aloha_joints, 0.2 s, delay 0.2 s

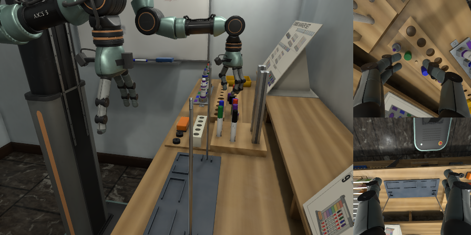R joints -32 2 134 1 -103 -89, 243 -241 997, 0 0 -100, 0 100 0, 126, tips 0 -75 146, 12 74 147, -12 74 147. L joints 13 -1 80 0 -92 -48, 488 232 921, 0 0 -100, -66 75 0, 44, tips 0 31 146, 12 -30 146, -12 -30 146. Torso joints 930. Base. Camera 487 -690 1201, -21 89 -41, 97 22 -2
[0.223, -0.011, 1.388, -0.007, -1.612, -0.842, 0.35, 0.000, 0.031, 0.146, 0.012, -0.030, 0.146, -0.012, -0.030, 0.146, -0.550, 0.028, 2.347, 0.023, -1.797, -1.551, 1.00, 0.000, -0.075, 0.146, 0.012, 0.074, 0.147, -0.012, 0.074, 0.147, 0.930, 0.000, 0.000, 0.000]

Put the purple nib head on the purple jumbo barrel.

[0.326, -0.100, 1.167, -0.089, -1.499, -0.034, 0.35, 0.000, 0.030, 0.146, 0.012, -0.030, 0.146, -0.012, -0.030, 0.147, -0.552, 0.026, 2.349, 0.022, -1.796, -1.552, 1.00, 0.000, -0.075, 0.146, 0.012, 0.074, 0.147, -0.012, 0.074, 0.147, 0.930, 0.000, 0.000, 0.000]
